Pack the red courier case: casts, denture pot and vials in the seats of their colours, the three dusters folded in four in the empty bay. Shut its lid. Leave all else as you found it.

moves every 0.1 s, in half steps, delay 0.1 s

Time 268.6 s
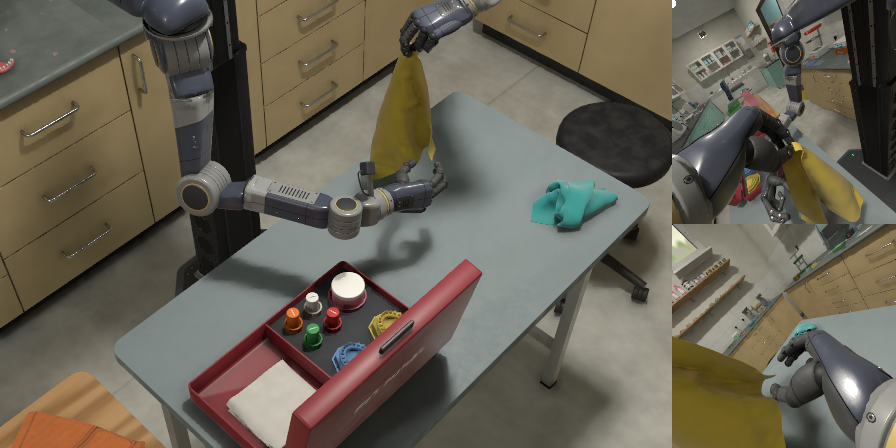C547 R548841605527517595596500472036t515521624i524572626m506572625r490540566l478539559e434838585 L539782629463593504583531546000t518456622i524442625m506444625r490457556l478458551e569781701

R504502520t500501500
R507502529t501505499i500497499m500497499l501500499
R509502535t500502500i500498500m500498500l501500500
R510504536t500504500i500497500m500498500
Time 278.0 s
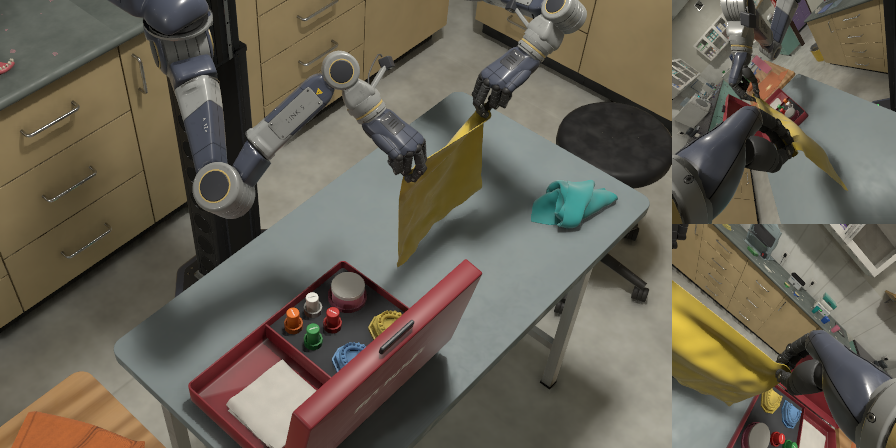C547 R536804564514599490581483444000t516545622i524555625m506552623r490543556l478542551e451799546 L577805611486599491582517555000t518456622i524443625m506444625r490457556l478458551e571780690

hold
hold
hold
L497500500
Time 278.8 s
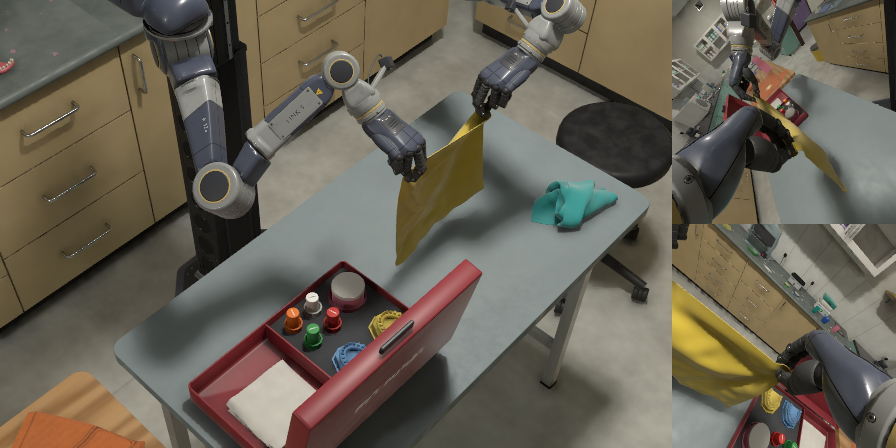C547 R536805564514599490581483444000t516545622i524555625m506552623r490543556l478542551e451799546 L577805611486599491582517555000t518456622i524443625m506444625r490457556l478458551e571780690

hold
hold
hold
hold
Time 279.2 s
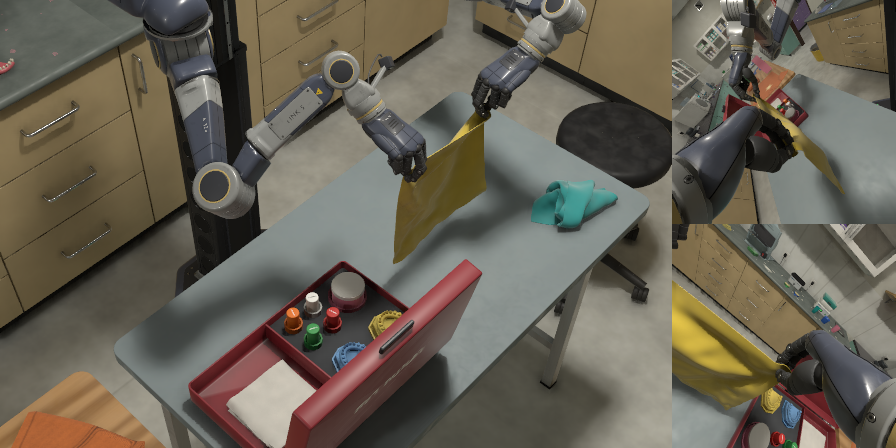C547 R536805564514599490581483444000t516545622i524555625m506552623r490543556l478542551e451799546 L577805611486599491582517555000t518456622i524443625m506444625r490457556l478458551e571780690

hold
hold
hold
hold
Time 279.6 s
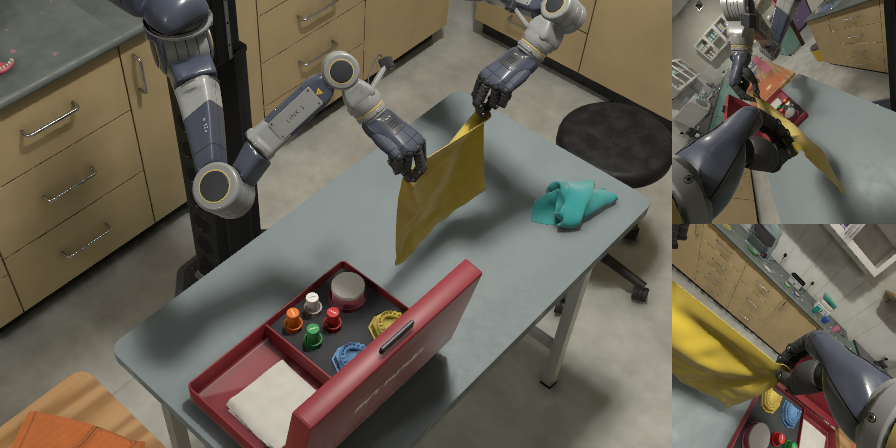C547 R536805564514599490581483444000t516545622i524555625m506552623r490543556l478542551e451799546 L577805611486599491582517555000t518456622i524443625m506444625r490457556l478458551e571780690

hold
hold
hold
hold
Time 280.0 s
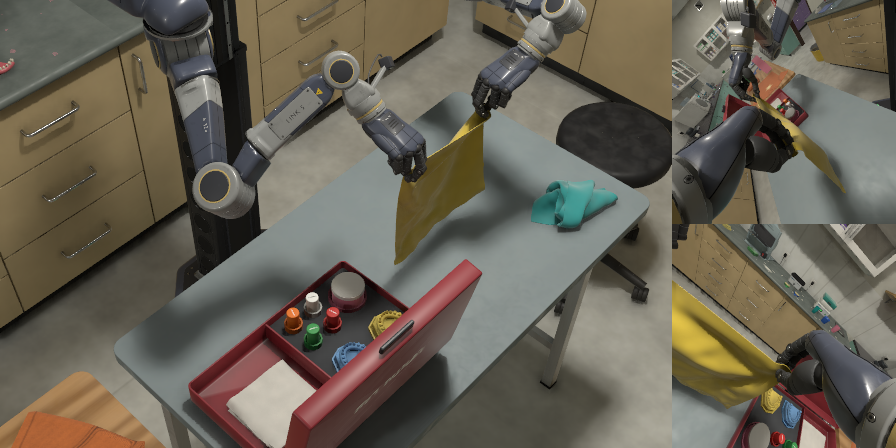C547 R536805564514599490581483444000t516545622i524555625m506552623r490543556l478542551e451799546 L577805611486599491582517555000t518456622i524443625m506444625r490457556l478458551e571780690

hold
hold
hold
hold
hold
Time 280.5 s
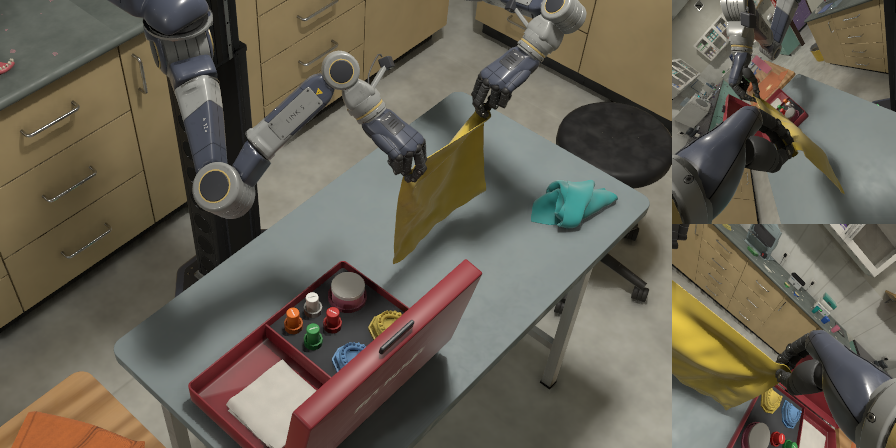C547 R536805564514599490581483444000t516545622i524555625m506552623r490543556l478542551e451799546 L577805611486599491582517555000t518456622i524443625m506444625r490457556l478458551e571780690

hold
hold
hold
R494514500 L497516503502500496500
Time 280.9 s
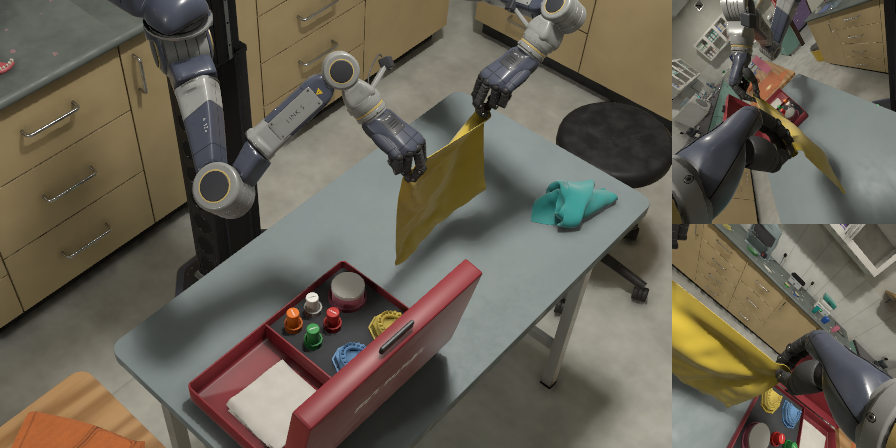C547 R536805564514599490581483444000t516545622i524555625m506552623r490543556l478542551e451799546 L577805611486599491582517555000t518456622i524443625m506444625r490457556l478458551e571780690

R493528501 L494534505503500492500
R491536502 L492546507506500489500
R488542505 L492550507508500491500
R482542510i497489496 L486546512e495518515
